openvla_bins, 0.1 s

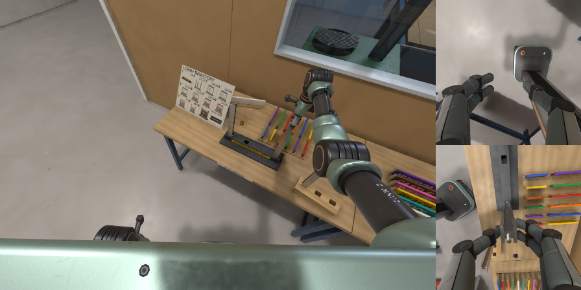R 348 -96 794, 0 55 83, 53 -71 47, 18, tips 0 -18 145, 12 17 147, -12 18 146. L -250 359 603, -3 55 83, 100 7 -1, 49, tips 0 34 146, 12 -32 146, -12 -32 146. Base. Camera 942, 0 -55 -83

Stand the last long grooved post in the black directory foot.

128 130 130 128 128 128 6 128 128 128 128 128 128 128 128 128 128 128 128 128 128 128 100 128 128 128 128 128 128 128 128 128 128 128 128
